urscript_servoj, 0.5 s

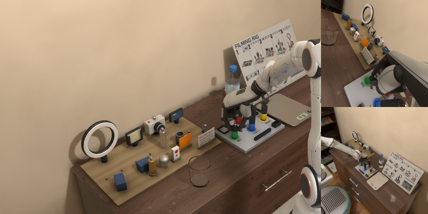R joints 33 15 115 38 52 -114, 557 -172 868, 1 0 -100, 86 51 1, 8, tips 17 46 177, 25 87 178, 10 63 100, -14 58 89, -31 57 80. Torso joints 442. Base. Camera -320 829 1862, 67 -49 -55, -62 -78 -7
servoj([0.5844, 0.2624, 2.0095, 0.6608, 0.9007, -1.9898])
rq_move(240)
set_thumb([0.017, 0.046, 0.177])
set_index([0.025, 0.087, 0.178])
set_middle([0.010, 0.063, 0.100])
set_ring([-0.014, 0.058, 0.089])
set_little([-0.031, 0.057, 0.080])
set_torso([0.442])
set_base([0.000, 0.000, 0.0000])

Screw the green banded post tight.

servoj([0.5837, 0.2606, 2.0108, 0.6595, 0.8997, -1.9869])
rq_move(229)
set_thumb([0.018, 0.042, 0.176])
set_index([0.026, 0.091, 0.177])
set_little([-0.030, 0.057, 0.080])
